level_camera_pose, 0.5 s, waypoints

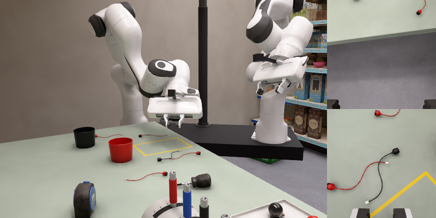R 27 278 1034, -14 67 -73, -98 0 19, 22. L 345 159 982, -51 78 -37, -36 19 91, 80. Camera 1223, -1 21 98, 100 3 0
R507570509486567427402500519022 L586540496449578463464519591080

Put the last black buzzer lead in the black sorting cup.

R504590493486567427402500519022
